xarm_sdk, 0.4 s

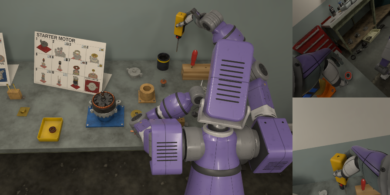R 690 59 427, 33 63 -71, 93 -34 13, 34, tips 24 28 127, 21 79 127, 3 75 128, -13 71 123. L 323 -88 68, 0 1 -100, 27 96 1, 50, tips 15 -14 124, 24 -79 125, 7 -79 125, -10 -40 66. Base. Camera -467 290 1151, 68 -4 -73, -4 -100 2
right.set_servo_cartesian([690.1, 59.4, 427.4, 169.5, -44.0, 77.4])
right.set_gripper_position(304)
right.move_thumb(23.7, 27.7, 126.7)
right.move_index(20.5, 78.9, 126.6)
right.move_middle(2.9, 75.2, 127.6)
right.move_ring(-12.9, 71.5, 123.2)
left.set_servo_cartesian([323.2, -87.5, 67.9, 179.6, 0.1, 164.3])
left.set_gripper_position(445)
left.move_thumb(14.9, -14.2, 124.3)
left.move_index(23.9, -79.4, 125.3)
left.move_middle(6.6, -79.4, 125.0)
left.move_ring(-9.9, -40.4, 65.8)
base.move(0.0, 0.0, 0.0)

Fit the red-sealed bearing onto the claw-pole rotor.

right.set_servo_cartesian([690.1, 59.5, 428.1, 169.4, -44.0, 77.4])
right.set_gripper_position(174)
right.move_thumb(18.6, 67.4, 110.6)
right.move_index(21.0, 62.4, 124.3)
right.move_middle(3.9, 61.5, 124.2)
right.move_ring(-12.4, 60.5, 121.1)
left.set_servo_cartesian([322.7, -88.9, 65.6, 179.8, 0.1, 164.3])
left.set_gripper_position(444)
left.move_thumb(15.0, -14.7, 124.3)
left.move_index(23.9, -78.9, 125.3)
left.move_middle(6.5, -78.8, 125.0)
left.move_ring(-9.9, -40.4, 65.9)
base.move(0.0, -0.1, 0.0)
